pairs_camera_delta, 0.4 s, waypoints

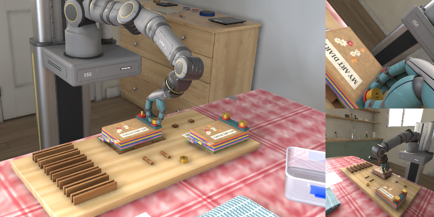R -21 34 1231, -5 92 39, -70 -31 64, 15, tips 13 26 104, 20 53 105, 5 54 104. Base. Camera 600, 4 -92 -39

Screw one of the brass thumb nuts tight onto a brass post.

position x=+1 y=+1 z=+0 rotation rx=-0.6 ry=+14.1 rz=+5.8 grip=-14 thumb thumb_x=+1 thumb_y=+12 thumb_z=-4 index index_x=-1 index_y=-5 index_z=-1 middle middle_x=+0 middle_y=-6 middle_z=-2 | base forward=+0 left=+0 turn_left=+0.0
